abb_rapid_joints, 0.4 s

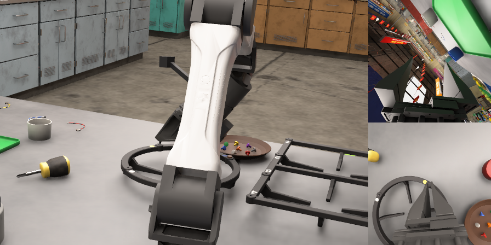R joints 15 33 91 50 56 102, 441 -61 853, -5 57 -82, 100 10 0, 8. L joints -46 -69 176 2 34 24, 278 307 897, 96 -20 -18, 5 77 -63, 75. Camera -527 -570 1199, 87 41 -28, 45 -89 7
T_ROB_R: MoveAbsJ [15.1,32.5,91.2,49.6,55.9,101.7], vmax, fine, tool0;
T_ROB_R: g_MoveTo 8.4;
T_ROB_L: MoveAbsJ [-45.8,-69.2,176.2,1.8,33.7,24.3], vmax, fine, tool0;
T_ROB_L: g_MoveTo 75.0;

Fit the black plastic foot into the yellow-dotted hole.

T_ROB_R: MoveAbsJ [15.3,32.4,92.8,47.3,55.8,101.7], vmax, fine, tool0;
T_ROB_R: g_MoveTo 0.0;
